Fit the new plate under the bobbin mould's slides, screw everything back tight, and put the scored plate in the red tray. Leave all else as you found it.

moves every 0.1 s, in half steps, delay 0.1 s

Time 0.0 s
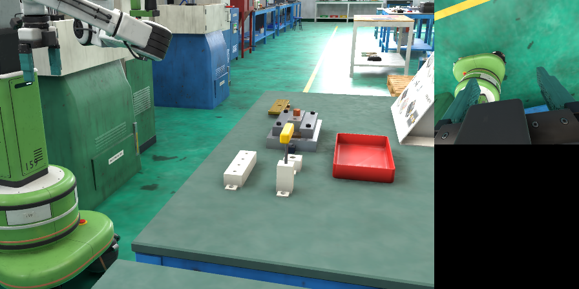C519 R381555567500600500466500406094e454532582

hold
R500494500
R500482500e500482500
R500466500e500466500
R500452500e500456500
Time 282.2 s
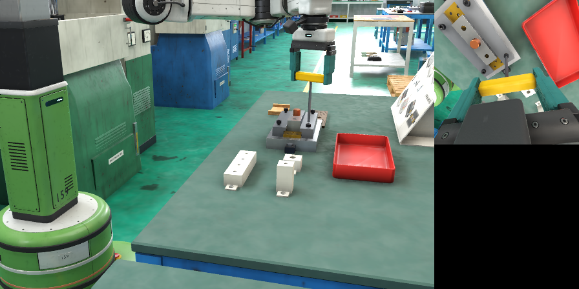C519 R560556550500600500584500446083e536513627

R500500500500478500500
R500498500500496500500
hold
Re500492502
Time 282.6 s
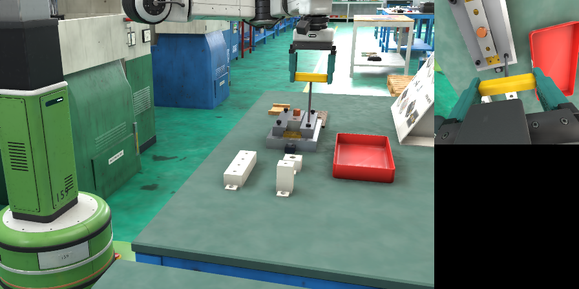C519 R560556550500600500596500471083e536513627

R498504500e500488502
R498508500e498490506
R500510500500508500500e498494506
R500510500500522500500
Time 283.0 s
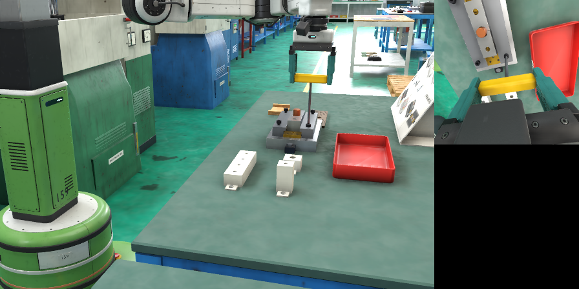C519 R560557550500600500596500471083e536512627

R498508500500556500500
R498502500500590500500e500498500
R498502500500606500500
R500502500500610500500
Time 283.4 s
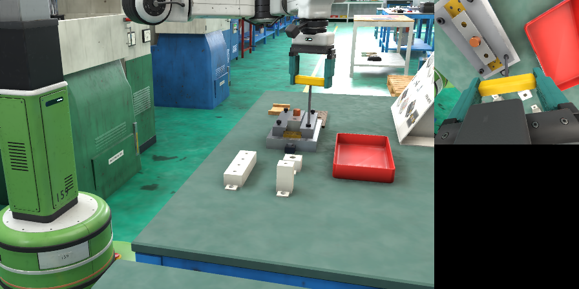C519 R560558550500600500577500436083e536512627

R500502500500612500500
R500502500500612500500
R498502500500612500500
R500502500500612500500
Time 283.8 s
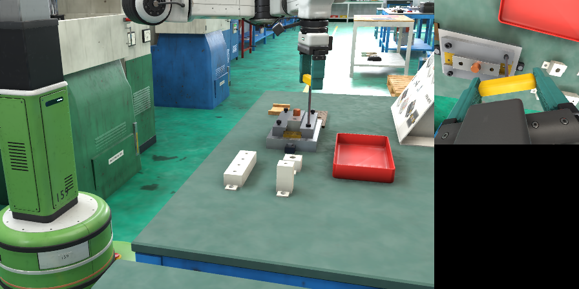C519 R560558550500600500516500401083e536512627

R500502500500612500500e500496500
R500502500500610500500
R500502500500610500500e500496500
R500502500500612500500
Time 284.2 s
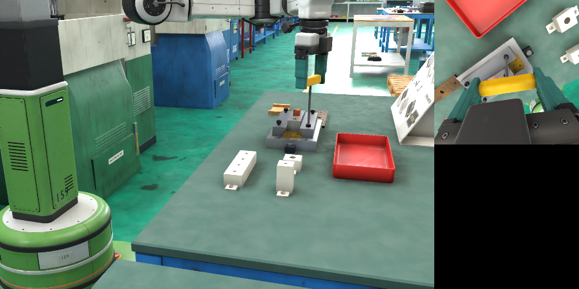C519 R560558550500600500430500429083e536512628

R500502500500612500500
R500502500500610500500
R500502500500610500500
R500502500500612500500
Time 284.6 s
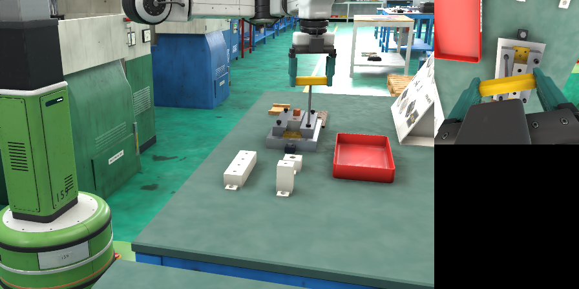C519 R560558550500600500400500504083e536512627

R500502500500612500500
R500502500500610500500e500498500
R500502500500610500500
R500502500500612500500e500496500
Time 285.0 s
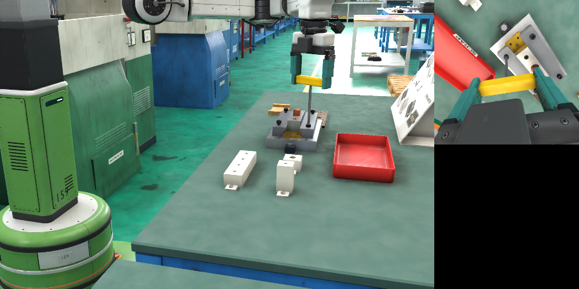C519 R560558550500600500428500569083e536513627

R500502500500612500500
R500502500500612500500e500496500
R500502500500612500500
R500502500500606500500
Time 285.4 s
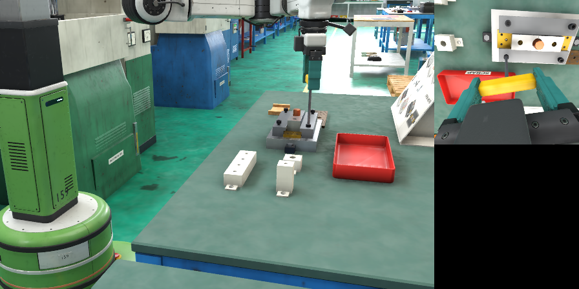C519 R560558550500600500512500599083e536512627

R500502500500570500500
R500502500500530500500
hold
hold
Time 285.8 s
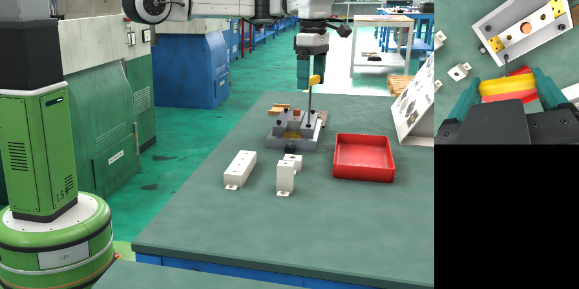C519 R560558550500600500556500583083e535512628

R500502500500496500500
R500500500500484500500
R500490500500484500500
R500480500500488500500
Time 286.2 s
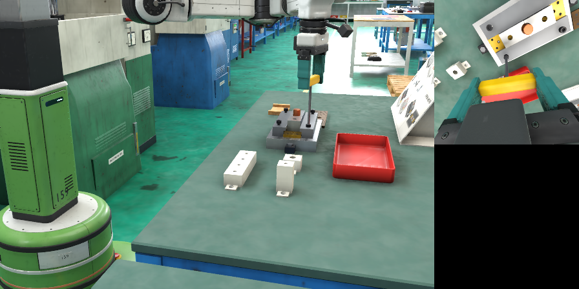C519 R560558550500600500552500585083e535512628

R502466508500480500500e500500500
R506460520500468500500e498514502
R511470548500462500500e486524526
R519482576500462500500e473522548
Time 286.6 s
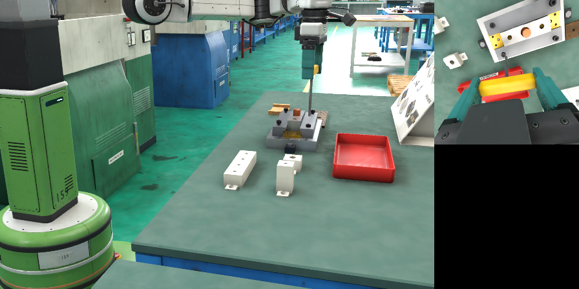C519 R561551553500600500535500594083e535513628

R522492596500462500500e465522557
R524494600502460500500
R522500596502460500500
R521506584500462500500
